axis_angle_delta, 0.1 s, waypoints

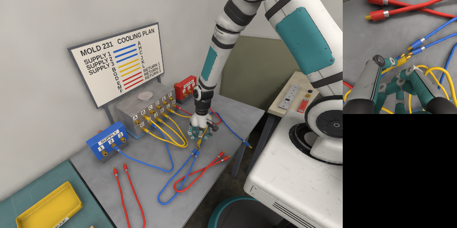R 454 -9 55, -4 14 -99, 95 32 1, 29, tips 0 -22 147, -14 4 119, 14 19 147, -13 18 146, 21 7 91. Base. Camera 140 459 678, 57 -53 -63, -73 -68 -9

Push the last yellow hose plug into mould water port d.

position: -0.3 0.0 -1.6; rotation: 0.01 -0.02 -1.00 4.5; thumb: 0.0 0.0 0.0; index: -0.2 0.1 -0.2; middle: 0.0 0.0 0.0; ring: -0.1 0.0 0.1; little: 0.0 -0.1 0.3
base: 0.0 0.0 0.0
